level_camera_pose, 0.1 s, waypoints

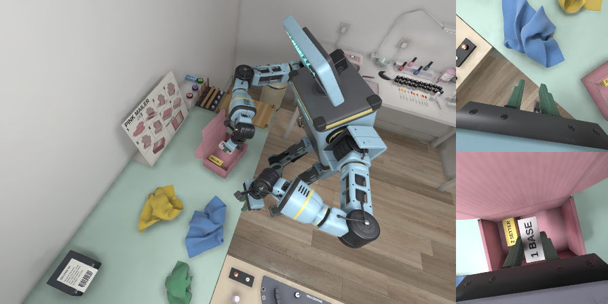R 69 940 673, -30 93 22, 56 -1 83, 33. L 132 881 344, -27 96 -4, -16 0 99, 30. Base. Camera 1037, 6 82 56, 100 -8 0
R517735418470593522556499583033 L533720336473596496484500599030 B500500500

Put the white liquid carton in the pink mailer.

R516736418470593521556499583029 L533720336473596495485500599030
